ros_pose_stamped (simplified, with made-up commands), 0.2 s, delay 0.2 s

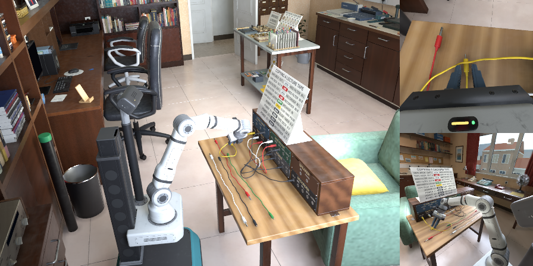R 508 335 774, -24 60 -76, 93 37 1, 22. Camera 257 -1567 1862, 3 88 -47, 100 -7 -7
pose: {position: {x: 0.5082, y: 0.3350, z: 0.7744}, orientation: {x: -0.524, y: -0.779, z: -0.197, w: 0.284}}
gripper: {position: 0.0220}

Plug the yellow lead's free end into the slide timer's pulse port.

pose: {position: {x: 0.5029, y: 0.3454, z: 0.7663}, orientation: {x: -0.524, y: -0.779, z: -0.197, w: 0.282}}
